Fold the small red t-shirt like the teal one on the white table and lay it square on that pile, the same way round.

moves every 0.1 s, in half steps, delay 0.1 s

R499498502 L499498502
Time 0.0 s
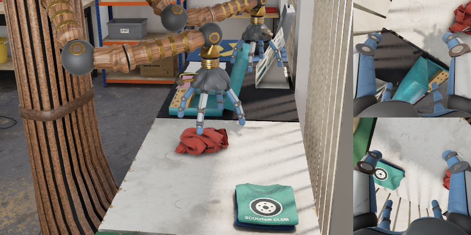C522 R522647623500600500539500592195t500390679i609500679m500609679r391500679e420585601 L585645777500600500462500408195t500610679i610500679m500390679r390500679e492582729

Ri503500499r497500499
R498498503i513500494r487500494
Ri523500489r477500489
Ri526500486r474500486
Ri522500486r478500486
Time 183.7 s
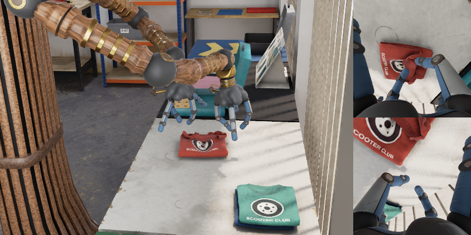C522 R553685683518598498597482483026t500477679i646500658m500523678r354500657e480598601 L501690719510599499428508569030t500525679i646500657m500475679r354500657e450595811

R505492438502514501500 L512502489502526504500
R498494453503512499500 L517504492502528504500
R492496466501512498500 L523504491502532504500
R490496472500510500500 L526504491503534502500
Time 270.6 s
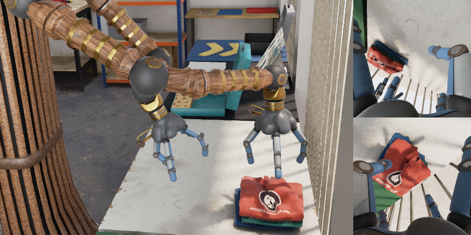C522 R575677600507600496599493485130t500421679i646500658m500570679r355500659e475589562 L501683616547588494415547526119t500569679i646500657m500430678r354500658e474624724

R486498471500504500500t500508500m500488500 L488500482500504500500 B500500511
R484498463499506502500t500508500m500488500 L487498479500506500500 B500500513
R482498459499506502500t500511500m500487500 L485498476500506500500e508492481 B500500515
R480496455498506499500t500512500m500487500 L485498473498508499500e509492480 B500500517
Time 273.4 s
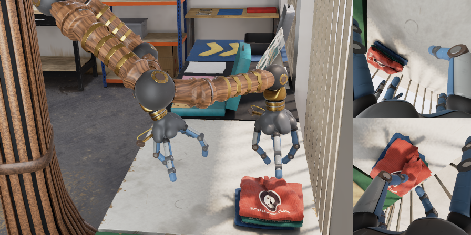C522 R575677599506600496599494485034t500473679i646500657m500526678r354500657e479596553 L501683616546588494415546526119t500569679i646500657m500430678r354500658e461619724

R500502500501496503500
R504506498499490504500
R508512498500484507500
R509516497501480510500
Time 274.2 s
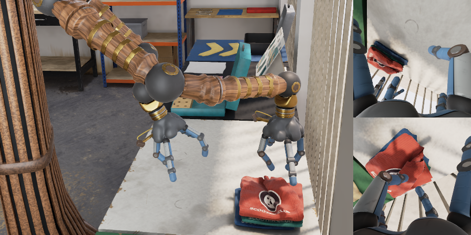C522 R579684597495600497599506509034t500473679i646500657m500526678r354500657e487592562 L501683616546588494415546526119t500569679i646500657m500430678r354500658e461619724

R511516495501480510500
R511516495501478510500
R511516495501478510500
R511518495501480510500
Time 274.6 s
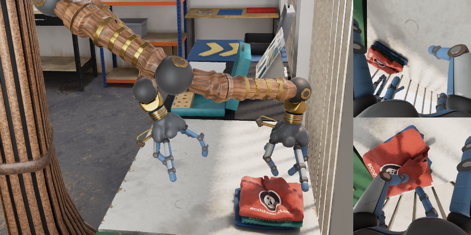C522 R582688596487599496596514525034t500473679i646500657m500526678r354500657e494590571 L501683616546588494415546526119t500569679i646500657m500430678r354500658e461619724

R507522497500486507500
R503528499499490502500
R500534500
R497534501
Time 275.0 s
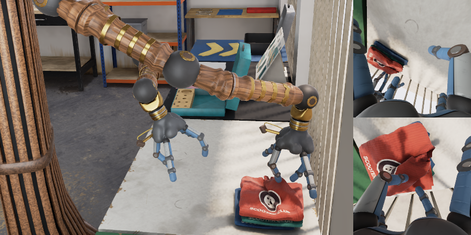C522 R583696595483599495593517533034t500473679i646500657m500526678r354500657e497590580 L501683616546588494415546526119t500569679i646500657m500430678r354500658e461619724

R496528502500500500500
R494518501
R496508502
hold
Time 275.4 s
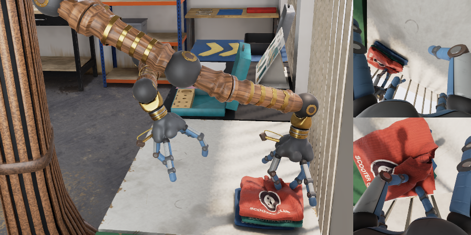C522 R583700595483598495593518533034t500473679i646500657m500526678r354500657e498592585 L501683616546588494415546526119t500569679i646500657m500430678r354500658e461619724

hold
hold
hold
R493496503
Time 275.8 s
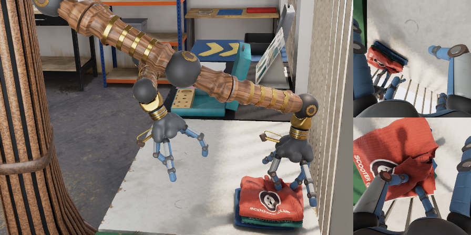C522 R583700595483598495593517533034t500473679i646500657m500526678r354500657e498592585 L501683616546588494415546526119t500569679i646500657m500430678r354500658e461619724

hold
R493496503
hold
hold
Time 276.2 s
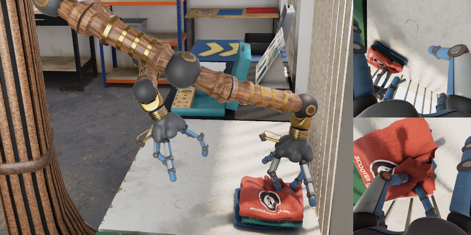C522 R583700595483598495593517533034t500473679i646500657m500526678r354500657e498592584 L501683616546588494415546526119t500569679i646500657m500430678r354500658e461619724

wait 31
Rt500504500m500496500
hold
Rt500504500m500496500
Rt500505500m500496500
Rm500496500
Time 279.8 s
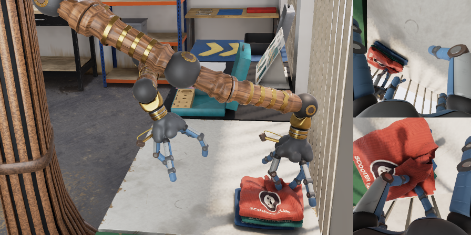C522 R583700595483598495593517533026t500477679i646500657m500523679r354500657e498592584 L501683616546588494415546526119t500569679i646500657m500430678r354500658e461619724

Rt500505500m500496500
Rt500505500m500495500
Rt500505500m500495500
Rt500505500m500495500
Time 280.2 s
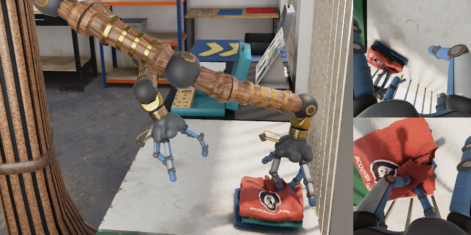C522 R583700595483598495593517533016t500483679i646500657m500518679r354500657e498592584 L501683616546588494415546526119t500569679i646500657m500430678r354500658e461619724

Rt500505500m500495500
Rt500505500m500495500
Rt500506500m500494500
Rt500506499m500494499
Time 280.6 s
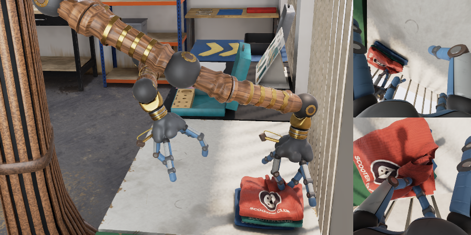C522 R583700595483598495593517533006t500488679i646500657m500514680r354500657e498592584 L501683616546588494415546526119t500569679i646500657m500430678r354500658e461619724

Rt500507499m500493499
Rt500508499m500491500
Rt500507496m500488496r500500501
Rt500521487i497500503m500470480r504500504
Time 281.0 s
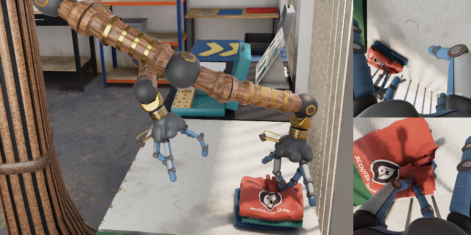C522 R583700595483598495593517533001t500491682i646500657m500512683r354500657e498592584 L501683616546588494415546526119t500569679i646500657m500430678r354500658e461619724

Rt500533477i493500506m500452464r508500506
Rt500537473i492500507m500448457r507500506
Ri492500506r508500506
Ri492500506r508500506
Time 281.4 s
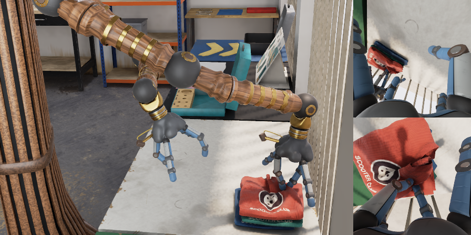C522 R583700595483598495593517533000t500491681i640500663m500511683r361500663e498592584 L501683616546588494415546526119t500569679i646500657m500430678r354500658e461619724

Ri492500506r508500506
Ri492500505r508500505
Ri492500505r508500505
Ri495500503r508500505
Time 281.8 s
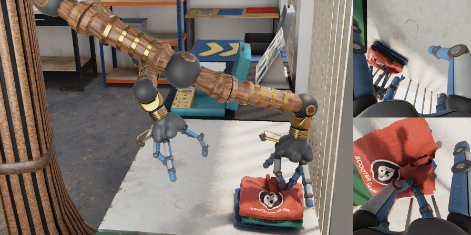C522 R583700595483598495593517533000t500491681i630500670m500511683r370500670e498592584 L501683616546588494415546526119t500569679i646500657m500430678r354500658e461619724

Ri494500503r508500505
Ri494500503r508500504
hold
Ri495500503
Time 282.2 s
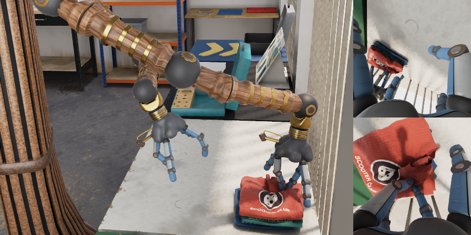C522 R583700595483598495593517533000t500491681i623500674m500511683r380500675e498592584 L501683616546588494415546526119t500569679i646500657m500430678r354500658e461619724

Ri495500502r504500501
hold
hold
Ri498500501
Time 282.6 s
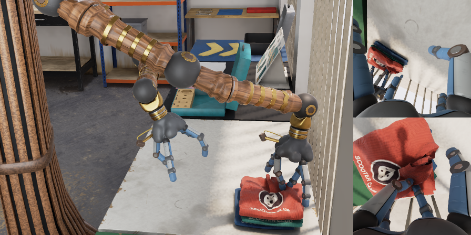C522 R583700595483598495593517533000t500491681i615500677m500511683r385500677e498592584 L501683616546588494415546526119t500569679i646500657m500430678r354500658e461619724

hold
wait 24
R499492502499504497500
R503490502499508494500
R506488502498510492500
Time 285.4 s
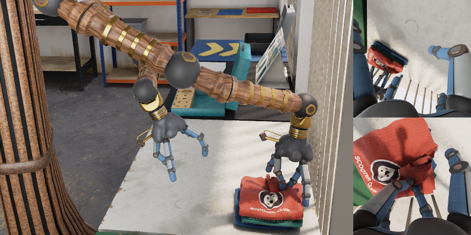C522 R584699595486599495594515529000t500491681i615500677m500511683r385500677e497592583 L501683616546588494415546526119t500569679i646500657m500430678r354500658e461619724

R508486503499512490500e502494489
R511486502499514490500
R513488502499516490500
R513492502499516490500
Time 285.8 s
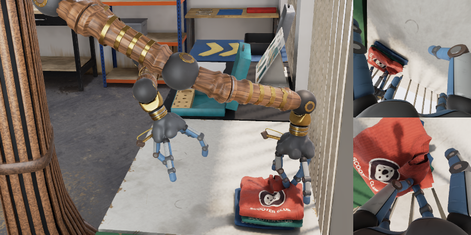C522 R587697596492600496598509520000t500491681i615500677m501511683r385500677e496591579 L501683616546588494415546526119t500569679i646500657m500430678r354500658e461619724

R514496500501514488500
R514496500502514489500
R513496502502516489500
R513498502501516488500
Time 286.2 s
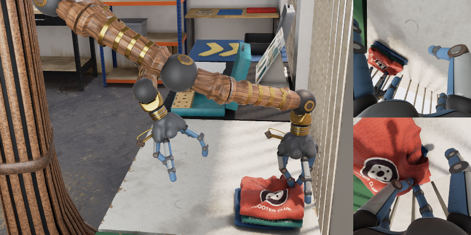C522 R591697596499600498600501508000t500492681i615500677m501511683r385500677e495592577 L501683616546588494415546526119t500569679i646500657m500430678r354500658e461619724

R513498502499514490500
R511498502501510491500
R506498502500508493500
hold
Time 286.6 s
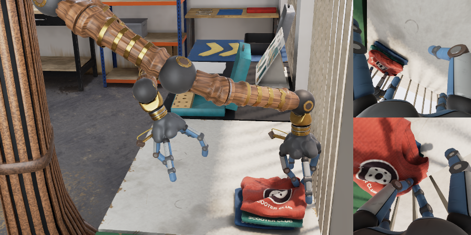C522 R595697596505600498600495499000t500492681i615500677m501511683r385500677e494593576 L501683616546588494415546526119t500569679i646500657m500430678r354500658e461619724

hold
hold
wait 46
R496498499500502500500
R494498498
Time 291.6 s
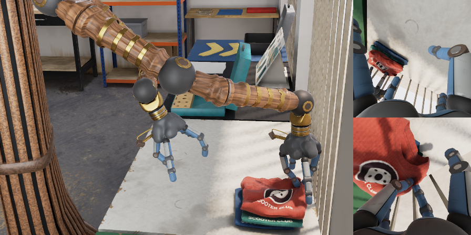C522 R595697595505600498600495499000t500492681i615500677m501511683r385500677e494593576 L501683616546588494415546526119t500569679i646500657m500430678r354500658e461619724

R492500497500504500500
R491502496500504500500
R491502496500504500500
R491502496500504500500
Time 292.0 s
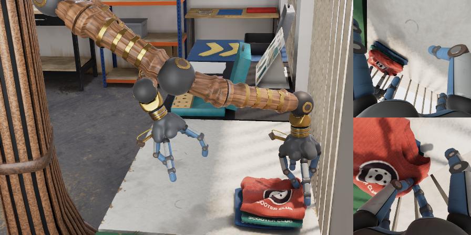C522 R594698594505600498600495497000t500492681i615500677m501511683r385500677e493594575 L501683616546588494415546526119t500569679i646500657m500430678r354500658e461619724

R491502496500504500500
R491502496500504500500
R491502496498504499500
R492502497
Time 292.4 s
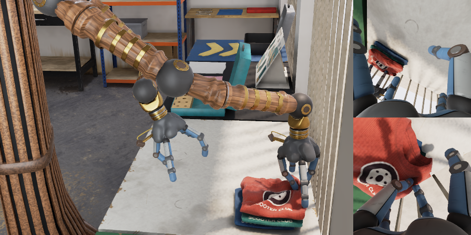C522 R593699593505600498600495493000t500492681i615500677m501511683r385500677e492595574 L501683616546588494415546526119t500569679i646500657m500430678r354500658e461619724

R494500498500502500500
hold
R496496502
hold
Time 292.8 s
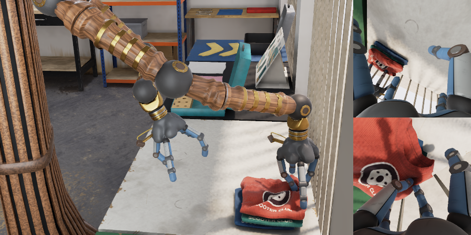C522 R592700593505600497600495492000t500492681i615500677m501511683r385500677e492595573 L501683616546588494415546526119t500569679i646500657m500430678r354500658e461619724

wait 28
Rt500528480i506500497m499457467r494500498
Rt500506491i517500491m499485486r481500490
Rt500487497i521500488m499514498r476500486
Rt500483499i520500487m499516497r479500487
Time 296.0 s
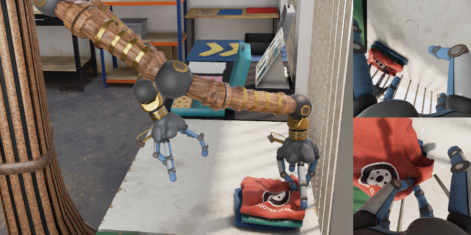C522 R592700593505600497600495492002t500489677i629500670m501511679r370500669e492595573 L501683616546588494415546526119t500569679i646500657m500430678r354500658e461619724

Rt500481501i514500489m499518498r485500489
Rt500490502i511500491m500510500r491500493
Rt500498500m500503500
hold
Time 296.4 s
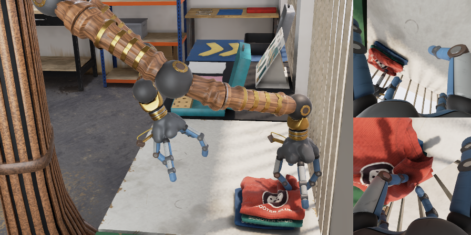C522 R592700593505600497600495492035t500473679i645500658m500527678r355500658e492595573 L501683616546588494415546526119t500569679i646500657m500430678r354500658e461619724

hold
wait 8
R497490501
R497484501
R499474502
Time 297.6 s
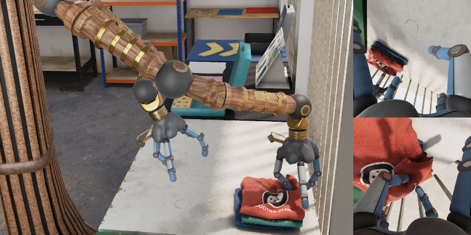C522 R592699593505600497600495492033t500474678i646500657m500526678r355500658e491595573 L501683616546588494415546526119t500569679i646500657m500430678r354500658e461619724

R499468502
R499466502e508482496
R499468502
R499472502
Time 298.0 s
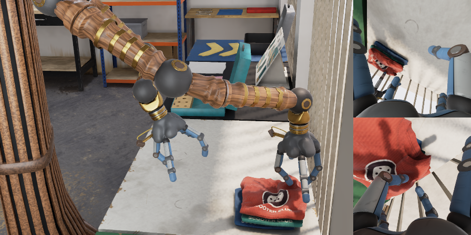C522 R593693593505600497600495492033t500474678i646500657m500526678r355500658e492592569 L501683616546588494415546526119t500569679i646500657m500430678r354500658e461619724

R496480502
R497488501
hold
hold
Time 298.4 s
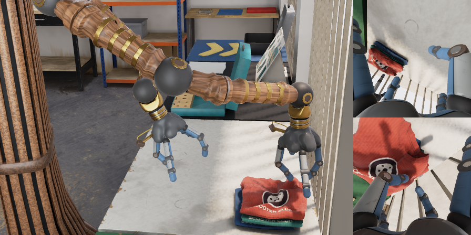C522 R593690592505600497600495492033t500474678i646500657m500526678r355500658e492591568 L501683616546588494415546526119t500569679i646500657m500430678r354500658e461619724

hold
hold
R492490504t500496501m500504501
R487482508501502498500t500490501m500509501
R482474509t500485500m500515500
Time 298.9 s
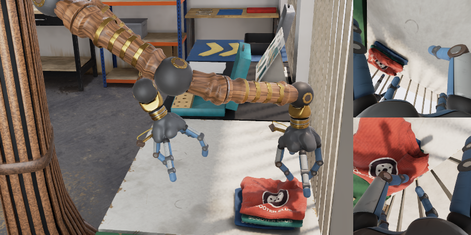C522 R592689593505600497600495492036t500472679i646500657m500528679r355500658e490592567 L501683616546588494415546526119t500569679i646500657m500430678r354500658e461619724

R477468509501502498500t500483500m500517500
R476466510501502498500t500483500m500519500
R475466512501502498500t500483500m500519500
R475468512t500482500m500519500e491494482
